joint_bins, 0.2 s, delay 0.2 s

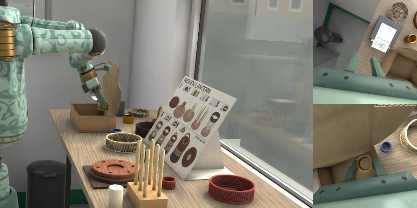R joints 99 -12 -110 85 95 -95 140, 459 109 108, 48 -8 -87, -13 -99 2, 43. L joints 107 86 -101 115 109 -94 70, 425 446 182, 24 5 -97, 20 -98 0, 35. Torso joints 361. Base. Camera 53 -1768 535, 31 93 -21, 95 -30 8

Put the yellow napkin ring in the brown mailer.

115 123 125 113 114 140 112 82 128 128 128 128 128 128 128 81 128 128 128 128
